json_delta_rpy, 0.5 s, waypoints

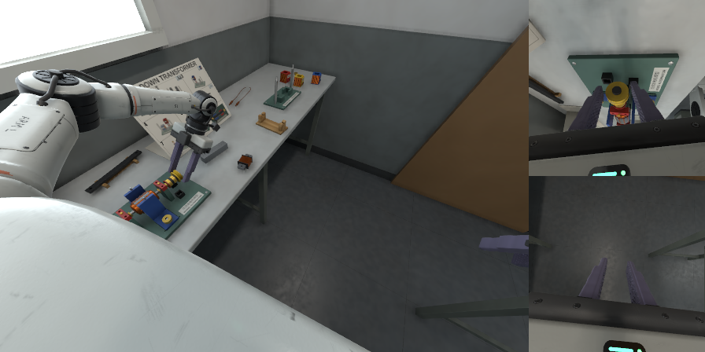R 431 -341 192, 41 -8 -91, -18 -98 0, 38. L 382 477 72, -58 23 -78, -11 -97 -21, 54. Base. Head 25 50. Camera 140 33 544, 58 27 -77, 42 -91 0

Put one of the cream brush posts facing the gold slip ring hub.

{"right": {"position": {"x": 0.0, "y": 0.0, "z": 0.1}}, "left": {"position": {"x": 18.8, "y": -8.6, "z": 26.6}, "rotation": {"roll": 0.2, "pitch": 0.7, "yaw": 0.0}}}
